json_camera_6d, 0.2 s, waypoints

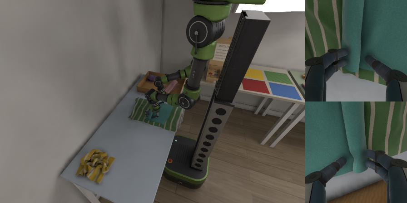R 41 6 1401, -30 64 71, -88 -47 4, 35, tips 0 -27 145, 12 25 146, -12 26 146. L -16 123 1269, -30 64 71, 88 46 -5, 33, tips 0 26 145, 12 -24 147, -12 -24 147. Base. Camera 1760, 0 -75 -66
{"right": {"position": [0.041, 0.006, 1.401], "rotation": [-0.358, 0.613, -0.704, -0.883, -0.467, 0.042], "gripper": 0.035, "thumb": [0.000, -0.027, 0.145], "index": [0.012, 0.025, 0.146], "middle": [-0.012, 0.026, 0.146]}, "left": {"position": [-0.016, 0.123, 1.269], "rotation": [0.360, -0.616, 0.701, 0.885, 0.463, -0.047], "gripper": 0.033, "thumb": [0.000, 0.026, 0.145], "index": [0.012, -0.024, 0.147], "middle": [-0.012, -0.024, 0.147]}, "base": [0.000, 0.000, 0.000]}

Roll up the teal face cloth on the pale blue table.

{"right": {"position": [0.035, 0.002, 1.401], "rotation": [-0.357, 0.614, -0.704, -0.868, -0.497, 0.006], "gripper": 0.035, "thumb": [0.000, -0.027, 0.145], "index": [0.012, 0.025, 0.146], "middle": [-0.012, 0.026, 0.146]}, "left": {"position": [-0.023, 0.119, 1.269], "rotation": [0.360, -0.619, 0.698, 0.868, 0.497, -0.007], "gripper": 0.035, "thumb": [0.000, 0.027, 0.145], "index": [0.012, -0.025, 0.147], "middle": [-0.012, -0.025, 0.147]}, "base": [0.000, 0.000, -0.001]}
